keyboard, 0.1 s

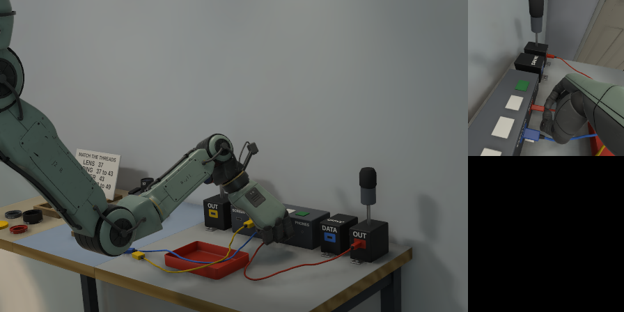R 65 620 1757, 18 88 44, 64 24 -73, 0, tips 20 46 128, 25 64 129, 8 54 76, -14 52 67. Base. Camera 649, -1 23 97, 100 6 0

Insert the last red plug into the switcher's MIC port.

> w1
